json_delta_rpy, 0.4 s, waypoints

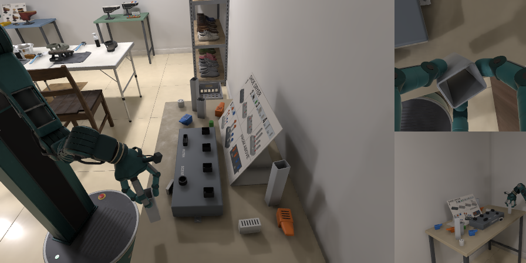R 561 -115 148, 37 -19 -91, -39 -92 3, 36, tips 0 -25 152, 23 13 151, -23 13 152. Base. Camera 838 -426 689, -26 74 -62, 95 29 -6

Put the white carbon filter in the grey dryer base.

{"arm": {"position": {"x": 11.3, "y": -29.4, "z": -22.4}, "rotation": {"roll": 1.2, "pitch": 4.6, "yaw": 4.4}, "grip": 0.14, "thumb": {"thumb_x": 0.0, "thumb_y": 10.9, "thumb_z": -3.8}, "index": {"index_x": -9.9, "index_y": -5.9, "index_z": -3.9}, "middle": {"middle_x": 13.0, "middle_y": -10.0, "middle_z": -6.1}}}
